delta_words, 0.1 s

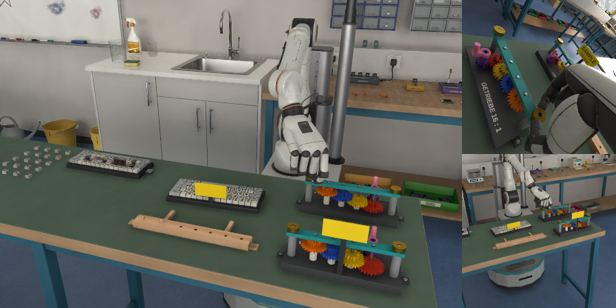R 229 569 1062, 0 100 1, 35 0 -94, 11, tips 26 44 154, 25 88 156, 9 64 89, -14 61 80, -31 60 73. Base. Camera 1513, 0 41 91, 100 0 0

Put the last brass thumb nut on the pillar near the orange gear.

R left 1 away 1 cw 12 close 11t500509497i502491496m500499501r500500500l501500500 B500500500
